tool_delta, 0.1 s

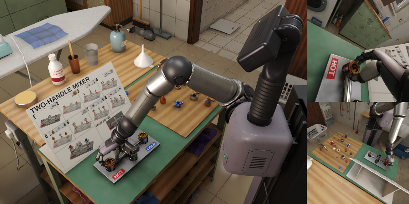R -180 943 696, 0 100 0, -96 0 -29, 35, tips 13 15 104, 20 63 106, 5 63 105, -8 36 48. Base. Camera 1000, -1 67 74, 100 1 0

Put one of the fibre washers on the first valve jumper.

R500500501500500500501t500499500i500501500m500501500r500500500 B500500500
